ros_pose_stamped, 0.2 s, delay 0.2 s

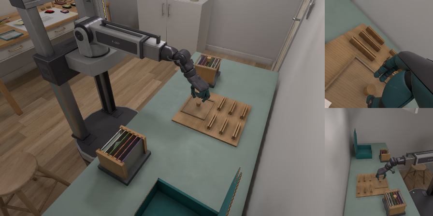R 712 29 71, 1 -6 -100, 100 0 1, 38, tips 15 21 122, 24 74 123, 7 74 123, -9 31 78, -19 32 71. Base. Camera 946 -759 747, -37 63 -69, 87 50 0
pose: {position: {x: 0.7117, y: 0.0289, z: 0.0707}, orientation: {x: 0.706, y: 0.708, z: -0.019, w: 0.024}}
gripper: {position: 0.0382}
thumb: {thumb_x: 0.0155, thumb_y: 0.0211, thumb_z: 0.1224}
index: {index_x: 0.0237, index_y: 0.0741, index_z: 0.1230}
middle: {middle_x: 0.0065, middle_y: 0.0744, middle_z: 0.1229}
ring: {ring_x: -0.0089, ring_y: 0.0315, ring_z: 0.0783}
little: {little_x: -0.0187, little_y: 0.0320, little_z: 0.0709}
base: {forward: 0.0000, left: 0.0000, turn_left: 0.000}

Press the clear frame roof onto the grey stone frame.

pose: {position: {x: 0.7125, y: 0.0276, z: 0.0701}, orientation: {x: 0.706, y: 0.708, z: -0.019, w: 0.024}}
gripper: {position: 0.0384}
index: {index_x: 0.0237, index_y: 0.0744, index_z: 0.1231}
middle: {middle_x: 0.0065, middle_y: 0.0740, middle_z: 0.1229}
ring: {ring_x: -0.0090, ring_y: 0.0313, ring_z: 0.0778}
little: {little_x: -0.0177, little_y: 0.0319, little_z: 0.0707}
base: {forward: 0.0002, left: 0.0000, turn_left: 0.000}
